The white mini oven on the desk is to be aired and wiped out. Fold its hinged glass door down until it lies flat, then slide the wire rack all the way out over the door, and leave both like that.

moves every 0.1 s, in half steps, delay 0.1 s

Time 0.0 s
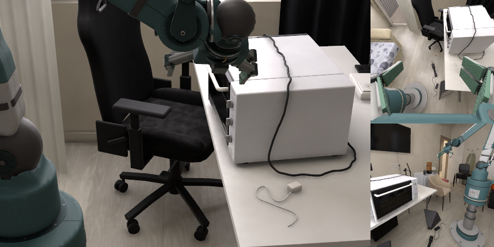C529 R509653590484568572599509514164e383525534

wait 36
R510510511496490493460
R524522526490478484460
R538534542486464477460
R543540551483456470500
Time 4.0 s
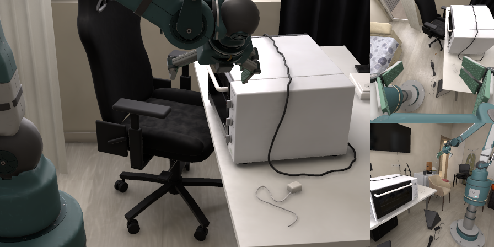C529 R512656593482571568598504522164e387525534

R548544560482452466460
R543542564485450467460
R545540569486450467460
R540536573486450467460
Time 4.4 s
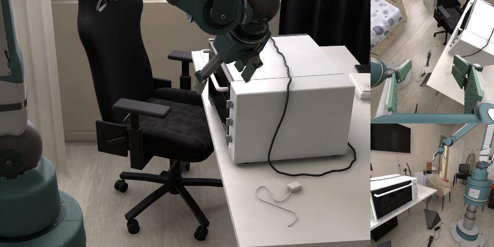C529 R523667608477584548578486561123e410524537

R535534577487450468460
R534532581489450468460
R529530585490448470460
R524528589490448470460
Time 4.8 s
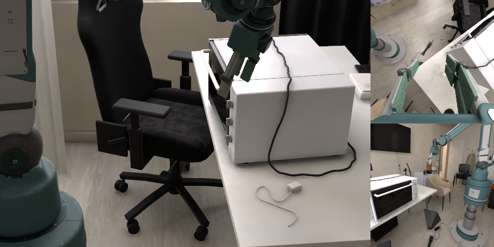C529 R529674623480592533548480585084e419525542

R524528595490448472460
R517524598490446472466
R514524601491446474500
R506522604491446474500
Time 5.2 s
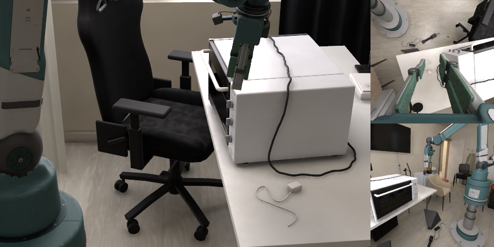C529 R534680644489598517505483598044e429527553

R505522606492448475500
R498520606492448477500
R493520604492450477500
R490518605492450477500
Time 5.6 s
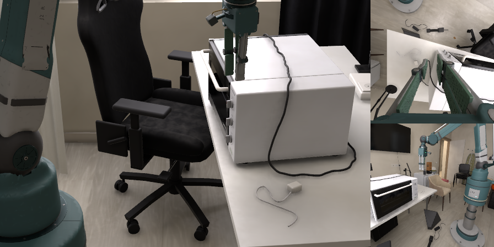C529 R535686670504600505457497590030e436532570

R485518604491452480500
R483518605491454480500
R479520605492454482500
R474520602492454482500
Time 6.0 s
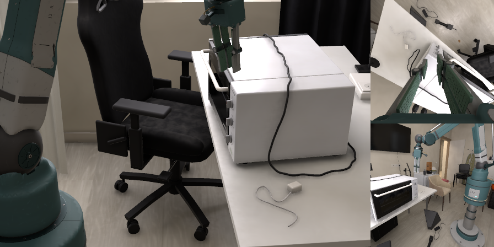C529 R532690691516599500431511572030e437536581

R472520603492456482500
R467522602492456482500
R466524598492458484500
R464524597492458484500
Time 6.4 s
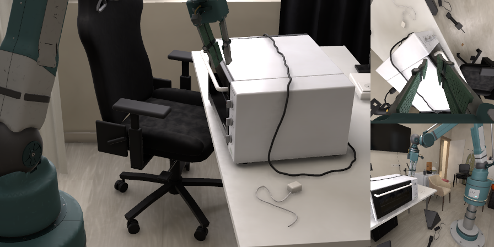C529 R524695716531595500412528539030e436543599

R461526596492460482500
R457528597490460482500
R457530595490460484500
R458530588490464484500
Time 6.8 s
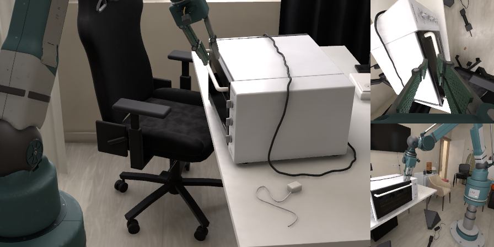C529 R516700735541591502409541512030e434548610

R463526572494470487500
R473520550497478491500
R487510524
R494502508502496499500
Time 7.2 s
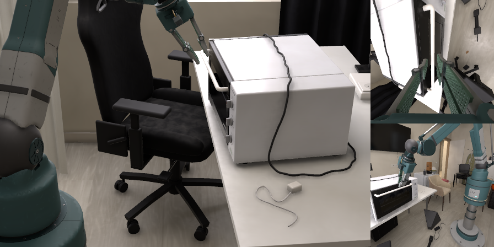C529 R508706751550587506414550488030e430555621

hold
hold
hold
hold
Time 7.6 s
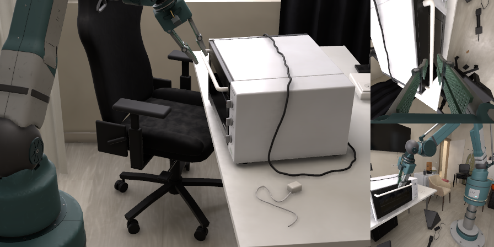C529 R508706752550586507415550487030e430555621

hold
hold
hold
hold
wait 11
